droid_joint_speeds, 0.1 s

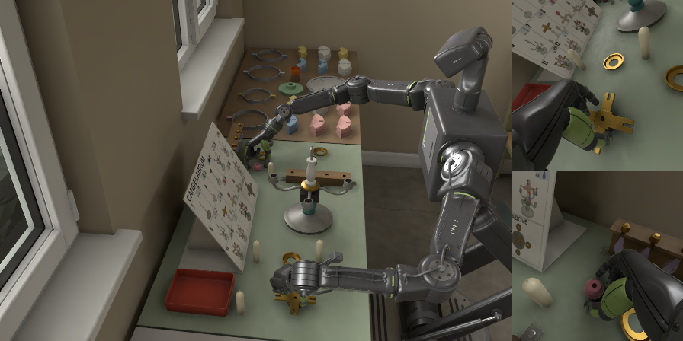R joints 73 39 -87 56 115 -37 -1, 652 -208 20, -8 49 -87, 99 17 0, 30, tips 15 15 124, 15 79 125, 7 43 74, -10 40 66, -21 39 59. L joints 38 66 -36 75 106 -74 -54, 462 416 35, -13 -11 -99, -63 78 0, 35, tips 15 -12 124, 15 -81 126, 6 -44 74, -10 -40 66, -21 -39 59. Torso joints 332. Base. Camera 418 1376 1106, 12 -81 -57, -99 -14 -2

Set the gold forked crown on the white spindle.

[0.00, 0.00, 0.00, 0.00, 0.00, 0.00, 0.00, 0.68, 0.000, 0.000, 0.000, 0.000, 0.000, 0.000, 0.000, 0.000, 0.000, 0.000, 0.000, 0.000, 0.000, 0.000, 0.000, -0.03, -0.02, 0.00, -0.03, 0.00, 0.03, -0.04, 0.64, 0.000, 0.000, 0.000, 0.000, 0.000, 0.000, 0.000, 0.000, 0.000, 0.000, 0.000, 0.000, 0.000, 0.000, 0.000, 0.000, 0.000, 0.000, 0.00]
